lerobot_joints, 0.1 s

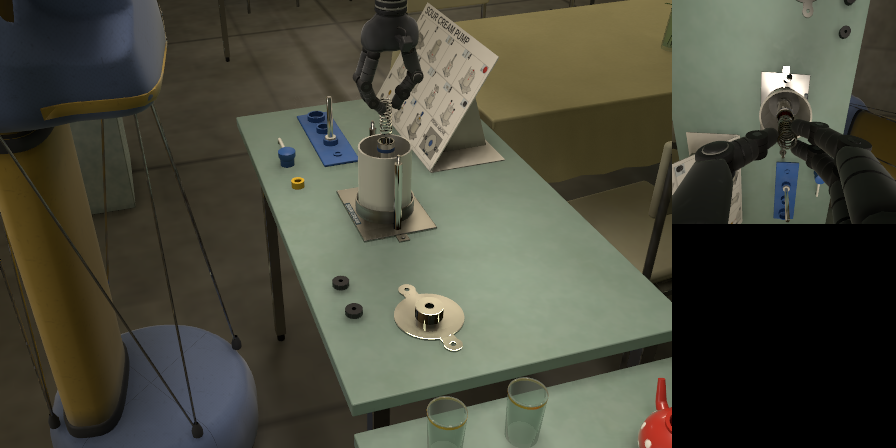R joints 112 37 -118 125 -68 7 -13, 611 -163 258, -2 0 -100, -99 -14 2, 15, tips 0 -18 176, 15 18 178, -15 20 178. Torso joints 784. Base. Camera 336 -1520 876, 10 83 -55, 99 -14 -3
{"j1.pos": 112.3, "j2.pos": 37.1, "j3.pos": -118.2, "j4.pos": 125.0, "j5.pos": -68.5, "j6.pos": 7.4, "j7.pos": -13.2, "grip.pos": 10, "thumb_x.pos": 0.0, "thumb_y.pos": -18.5, "thumb_z.pos": 176.5, "index_x.pos": 15.2, "index_y.pos": 18.4, "index_z.pos": 177.5, "middle_x.pos": -15.2, "middle_y.pos": 19.7, "middle_z.pos": 178.3, "t1.pos": 783.7, "forward.pos": 0.0, "left.pos": 0.0, "turn_left.pos": 0.0}

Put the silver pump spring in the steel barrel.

{"j1.pos": 111.8, "j2.pos": 37.0, "j3.pos": -118.3, "j4.pos": 124.9, "j5.pos": -68.3, "j6.pos": 6.9, "j7.pos": -13.2, "grip.pos": 0, "thumb_x.pos": 0.0, "thumb_y.pos": -13.5, "thumb_z.pos": 174.5, "index_x.pos": 15.2, "index_y.pos": 14.2, "index_z.pos": 176.0, "middle_x.pos": -15.2, "middle_y.pos": 14.5, "middle_z.pos": 176.8, "t1.pos": 783.8, "forward.pos": 0.0, "left.pos": 0.2, "turn_left.pos": 0.0}
